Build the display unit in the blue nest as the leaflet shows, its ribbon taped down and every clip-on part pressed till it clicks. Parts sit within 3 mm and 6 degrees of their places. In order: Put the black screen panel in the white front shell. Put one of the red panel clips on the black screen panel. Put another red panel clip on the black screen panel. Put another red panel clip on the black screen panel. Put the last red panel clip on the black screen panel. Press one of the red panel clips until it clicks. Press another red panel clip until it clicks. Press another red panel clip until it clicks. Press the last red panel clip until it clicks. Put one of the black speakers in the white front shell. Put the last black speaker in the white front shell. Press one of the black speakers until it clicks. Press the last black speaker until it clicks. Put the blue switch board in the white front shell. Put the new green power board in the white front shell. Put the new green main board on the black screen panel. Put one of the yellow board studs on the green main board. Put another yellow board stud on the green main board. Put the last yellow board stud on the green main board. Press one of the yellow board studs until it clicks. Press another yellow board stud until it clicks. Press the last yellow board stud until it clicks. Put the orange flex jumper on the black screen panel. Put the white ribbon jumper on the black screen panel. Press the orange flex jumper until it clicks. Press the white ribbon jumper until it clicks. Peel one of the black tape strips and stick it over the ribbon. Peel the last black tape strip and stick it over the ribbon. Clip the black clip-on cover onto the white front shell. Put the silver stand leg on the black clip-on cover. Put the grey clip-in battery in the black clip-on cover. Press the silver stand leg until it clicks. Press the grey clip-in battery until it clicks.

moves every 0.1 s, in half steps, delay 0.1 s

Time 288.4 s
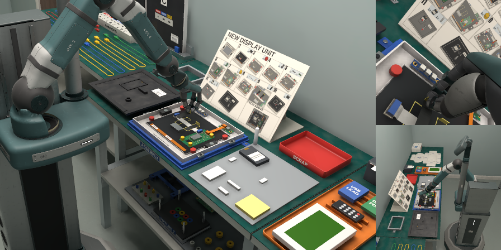C533 R510711613500600499582501557000t515541624i521551625m504554625e441591561

R500512500505508504500
R500522500508514506500
R502522501505510504500
R500520500502504501500
R498518499
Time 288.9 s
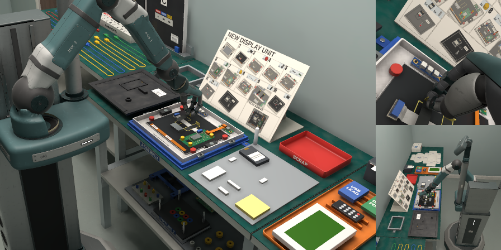C533 R510715613497600503586501551000t515541624i521551625m504554625e444594563

R500516500
R500510500
hold
hold
hold
